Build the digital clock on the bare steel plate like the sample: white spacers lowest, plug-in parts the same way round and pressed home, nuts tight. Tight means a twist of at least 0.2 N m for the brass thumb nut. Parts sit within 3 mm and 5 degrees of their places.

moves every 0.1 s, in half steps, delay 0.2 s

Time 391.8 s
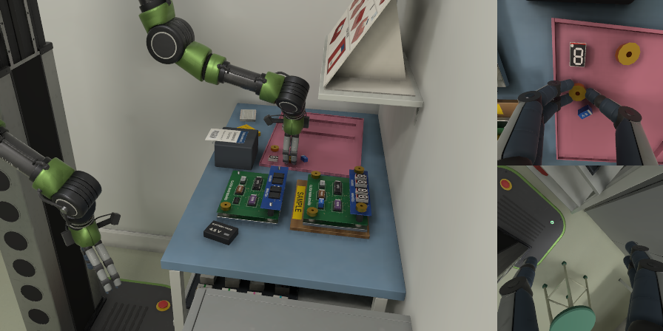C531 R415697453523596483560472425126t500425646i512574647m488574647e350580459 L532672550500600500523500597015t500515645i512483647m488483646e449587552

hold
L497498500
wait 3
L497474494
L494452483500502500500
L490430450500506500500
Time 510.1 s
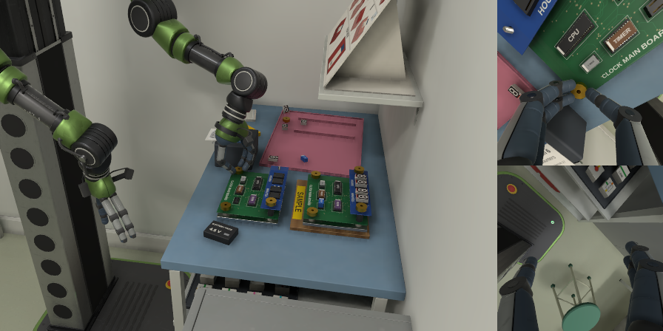C531 R419682478524596483560472425126t500425646i512574647m488574647e354565485 L493665524515599506407516466014t500516645i512485646m488485647e436577574

L501500504501630501500
L501500504501628501500
L503498503501618501500
L503498503501600501500
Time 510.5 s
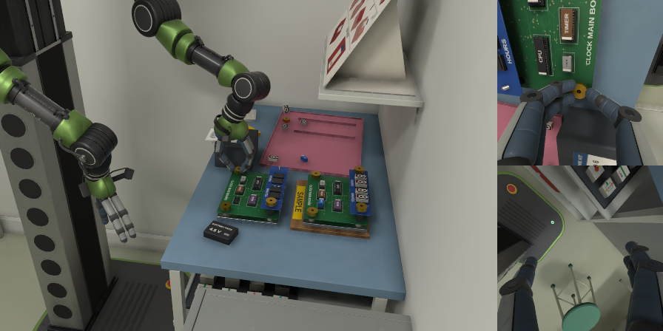C531 R419682478523596483560472425126t500425646i512574647m488574647e354565485 L493665525514599492413516547013t500516645i512486646m488486647e438576571

L501500501500566500500
L500500500500534500500
hold
hold
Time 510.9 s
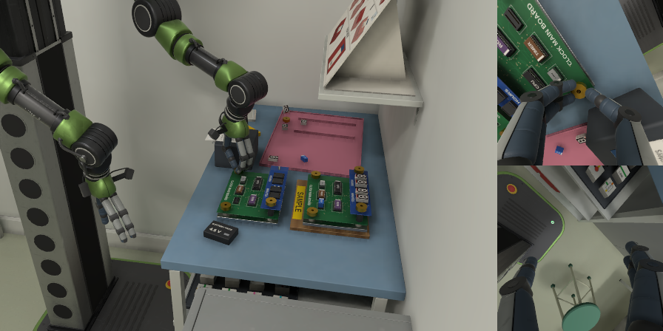C531 R419682478523596483560472425126t500425646i512574647m488574647e354565485 L493665525508599487443515580013t500516645i512486646m488486646e437576570

hold
L499500499501500499500t500491497i500504499m500506498
Lt500497499i500502499m500502499
L499500499500484497500t500501500i500499500m500499500
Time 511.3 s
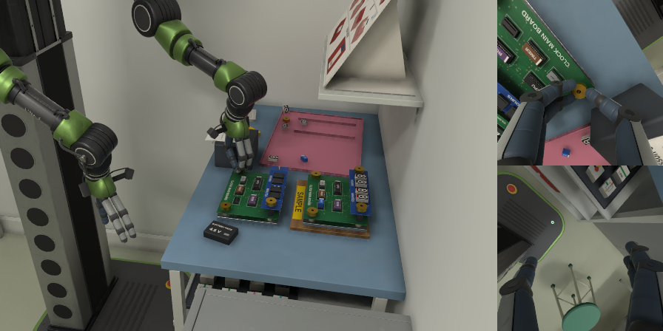C531 R419682478523596483560472425126t500425646i512574647m488574647e354565485 L493665525508599487444515581013t500516645i512486646m488486646e437576570

L499500499500462497500t500502500i500498500m500498500
L497500497500426497500t500503500i500496500m500497500
L497500497500398500500t500503500i500496500m500496500
L497500497500378500500
